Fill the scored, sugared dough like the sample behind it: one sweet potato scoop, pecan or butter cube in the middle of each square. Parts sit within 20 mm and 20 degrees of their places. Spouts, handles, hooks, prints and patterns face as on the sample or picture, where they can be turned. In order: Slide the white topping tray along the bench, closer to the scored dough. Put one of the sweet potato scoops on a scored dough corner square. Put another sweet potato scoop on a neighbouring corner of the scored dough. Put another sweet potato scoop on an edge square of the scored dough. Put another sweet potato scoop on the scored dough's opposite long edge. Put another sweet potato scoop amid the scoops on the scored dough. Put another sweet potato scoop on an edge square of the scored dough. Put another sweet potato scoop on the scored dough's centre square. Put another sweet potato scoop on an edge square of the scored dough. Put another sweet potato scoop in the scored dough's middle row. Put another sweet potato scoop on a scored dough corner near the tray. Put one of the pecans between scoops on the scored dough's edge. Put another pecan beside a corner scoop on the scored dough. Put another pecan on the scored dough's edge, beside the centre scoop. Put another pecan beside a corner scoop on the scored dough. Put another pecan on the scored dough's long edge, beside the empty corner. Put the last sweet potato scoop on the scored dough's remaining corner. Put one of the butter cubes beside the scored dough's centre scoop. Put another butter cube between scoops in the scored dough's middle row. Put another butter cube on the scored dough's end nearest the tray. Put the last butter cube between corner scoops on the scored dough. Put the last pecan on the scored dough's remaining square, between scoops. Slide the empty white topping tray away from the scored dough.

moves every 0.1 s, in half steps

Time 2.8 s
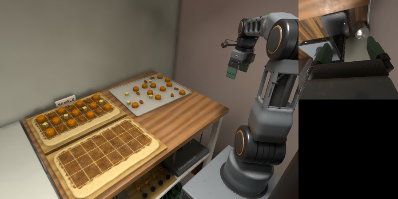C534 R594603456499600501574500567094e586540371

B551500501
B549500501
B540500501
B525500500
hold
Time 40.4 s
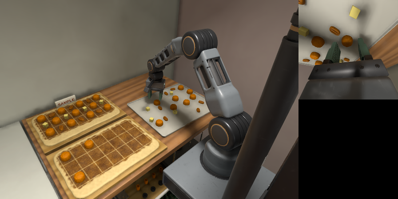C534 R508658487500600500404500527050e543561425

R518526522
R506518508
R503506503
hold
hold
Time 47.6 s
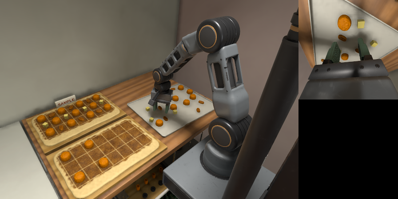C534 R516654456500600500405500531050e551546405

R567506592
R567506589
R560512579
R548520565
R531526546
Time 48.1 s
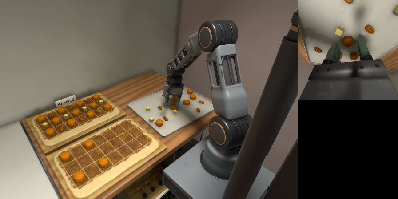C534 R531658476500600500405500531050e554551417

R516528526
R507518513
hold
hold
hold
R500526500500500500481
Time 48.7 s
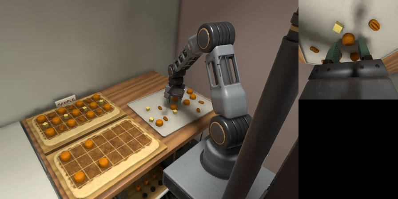C534 R533661478500600500405500531050e554553420

R500548500
R500540500
R500518500
hold
hold
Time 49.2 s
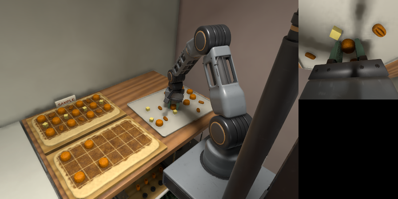C534 R533668478500600500405500531034e553556424

hold
hold
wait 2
R500488500
R499472499
R486454486
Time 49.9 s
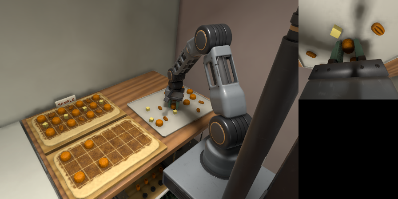C534 R532665478500600500405500531032e553555423

R470448468
R449458446
R433474431
R423488424
R422494423
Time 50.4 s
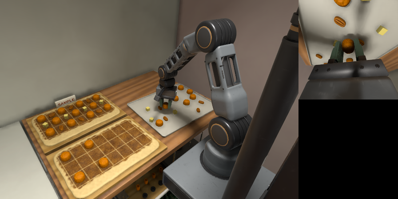C534 R518656464501600501405500531032e550549411

R422498420
R422498420
R422498420
R422496420
R422496420
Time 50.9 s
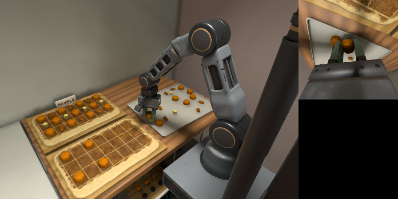C534 R497655442501600500405501531032e543548402

R420496421
R420498421
R419498420
R419498420
R419498420
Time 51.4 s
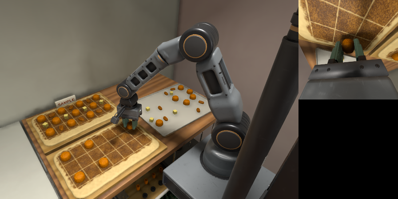C534 R476654421501600500405500531032e534550395

R422498420
R420498421
R419498420
R419498420
R420498421
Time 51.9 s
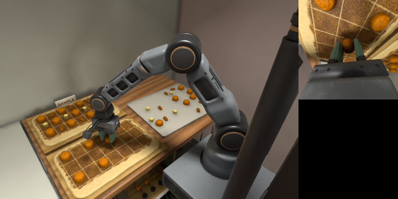C534 R455654399501600500405501531032e523556387

R423500421
R427508425
R436518436501500501500
R457528459
R477536478
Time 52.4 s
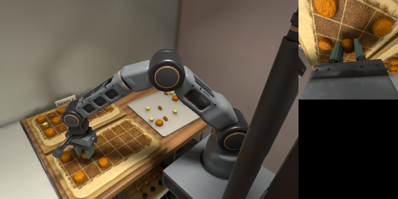C534 R438657381501600501405500531032e511566380

R491532492
R499524499
R500514500
R501510501
hold
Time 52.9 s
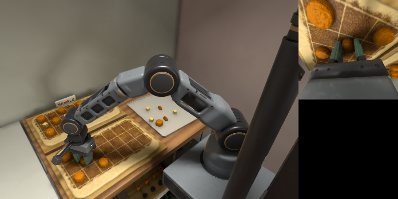C534 R437663380500600501405500531032e509569380

hold
R501500501500500500518
hold
R500498500
hold
R500496500
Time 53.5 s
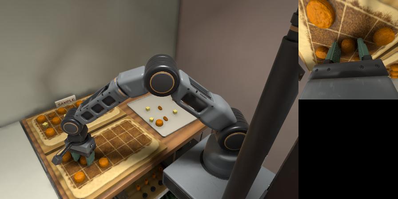C534 R437662380500600501405500531050e509569380

R500494500
R500480500
R502466504
R519456524
R538458544
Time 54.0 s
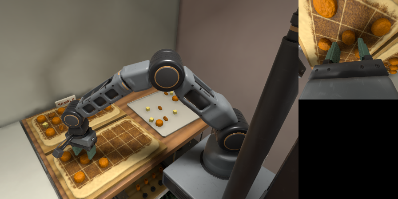C534 R440655384500600501405500531050e512565380

R554470565
R564486578
R570498583
R571502582
R570502583
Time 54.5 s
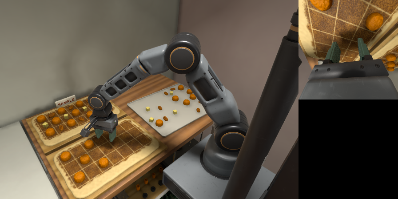C534 R457653404500600500405500531050e524555388

R570502583
R570502583499500499500
R568502582
R568502582
R568502582
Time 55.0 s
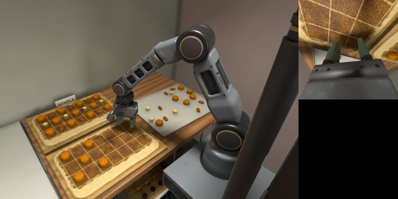C534 R476653427500600500405500531050e533551396

R568502582
R570502583
R570502583
R568502582
R568502582
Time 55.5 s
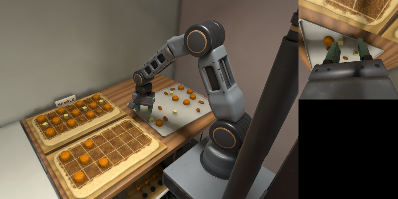C534 R494654449500600500405500531050e541550404

R568504582
R569504585
R569502585
R567502583
R568504582
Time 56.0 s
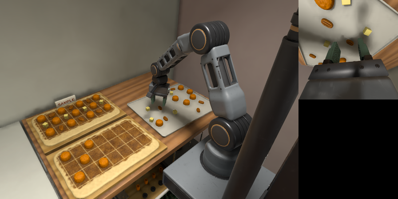C534 R513655471500600500405500531050e547552414

R569502585
R569502585
R568504582
R566508579
R558514572
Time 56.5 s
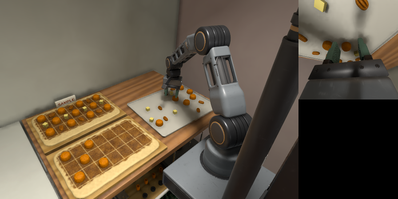C534 R530655491500600500405500531050e553557426

R548520560
R532524539
R516524521
R506516508
hold
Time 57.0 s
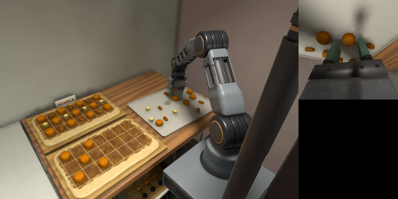C534 R538661500500600500405500531050e555563433

hold
hold
R499524499500500500481
R497544500
R497538500
R499518499
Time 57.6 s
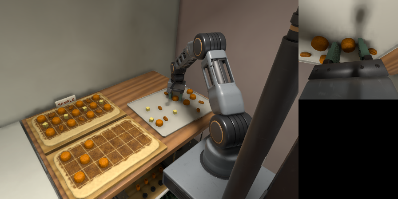C534 R537667500500600500405500531050e555566436

hold
R500502500
hold
hold
hold
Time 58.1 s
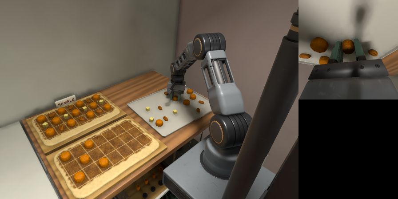C534 R537668500500600500405500531032e555566436

hold
R500486500
R499470499
R488456489
R472452474
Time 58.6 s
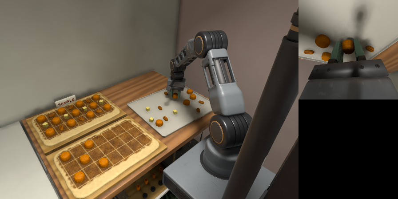C534 R535661499500600500405500531032e555564433

R452458454
R439472436
R429484427
R426492424
R425496425
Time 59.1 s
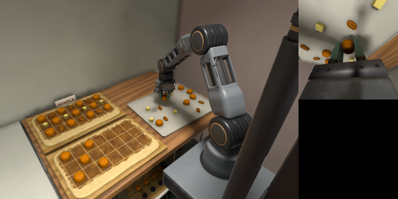C534 R518656481500600501405500531032e549556422

R425498425
R425496425
R425496425
R426496424
R426496424
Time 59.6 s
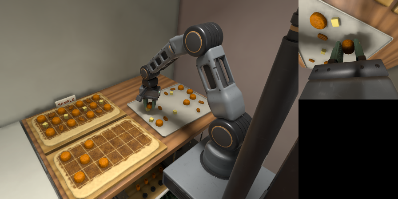C534 R498655460500600501405500531032e542553412

R425496425
R425496425
R426498427
R426498427
R425496425
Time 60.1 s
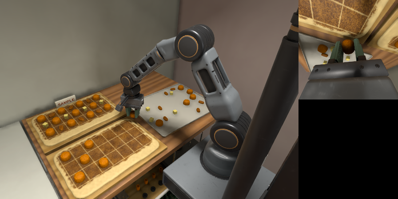C534 R478654440500600500405500531032e534553404

R425496425
R426498424
R426500427
R432508432
R442518442
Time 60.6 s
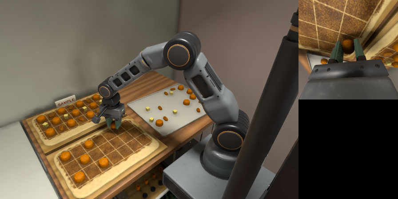C534 R458655421501600500405500531032e524557397

R461528463
R480534481
R493530493
R499522499
R501514501
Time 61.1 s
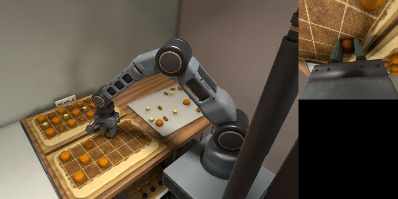C534 R454662417500600500405500531032e518561396

R501510501
hold
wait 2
R500498500500500500518
hold
R500498500
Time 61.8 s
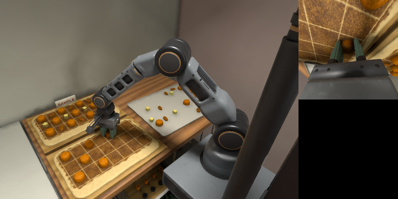C534 R454663417500600500405500531034e518562396

R500496500
hold
R501494501
R501482501
R504466504
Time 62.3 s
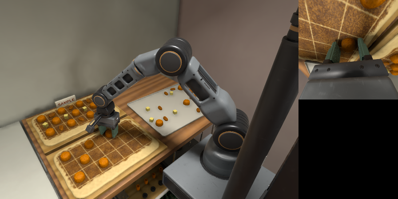C534 R454661417500600500405500531050e519561396

R524458518
R548458534
R569472552
R581488560
R585500564
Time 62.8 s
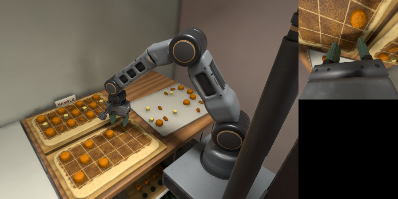C534 R468652427500600500405500531050e530553398

R588502564
R588502564
R588502564
R586504566
R586504566
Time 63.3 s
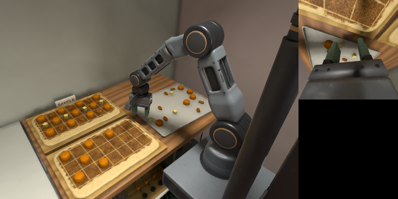C534 R491653445500600500405500531050e541549403

R586504566
R586502566
R586502566
R586504566
R586504566
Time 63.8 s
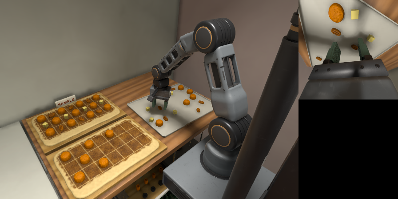C534 R512654460500600500405500531050e550549409

R586504566
R586504566
R586504566
R586504566
R584506563
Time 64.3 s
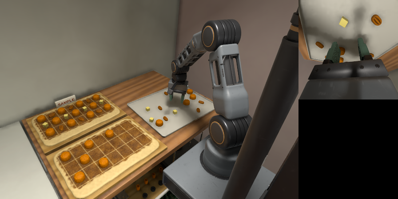C534 R536655478500600500405500531050e558551418

R574514556
R561520549
R540524533
R522526518500500500500
R507518507
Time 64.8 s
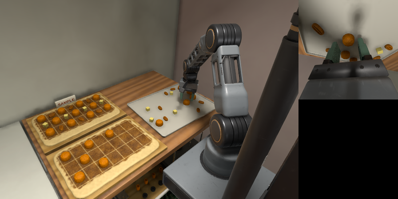C534 R552660490500600500405500531050e562556426

R503506503
hold
hold
R499524501500500500482
R499546501
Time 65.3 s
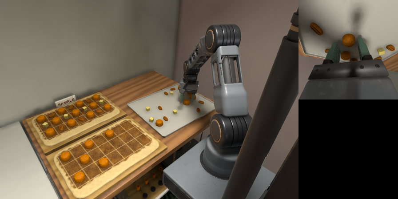C534 R553661490500600500405500531050e562557428

R499540501
R499516501
R500504500
hold
hold
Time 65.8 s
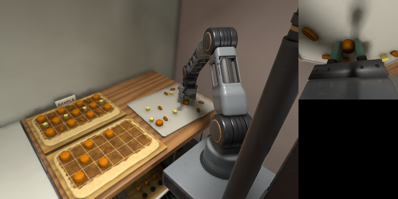C534 R552668491500600500405500531034e562560431

hold
hold
hold
R500486500
R499470499
R486456486
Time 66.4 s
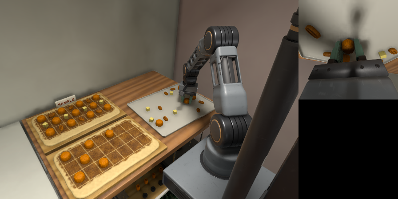C534 R552664490500600500405500531032e562558429

R470450471
R448460450
R430474434
R422486426
R420494424
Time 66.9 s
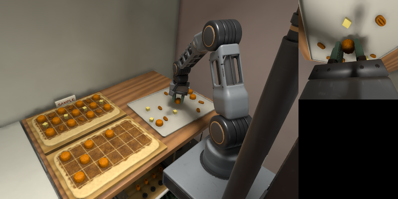C534 R536656475500600500405500531032e557550417

R420498424
R420496424
R420496424
R420498424
R420498424
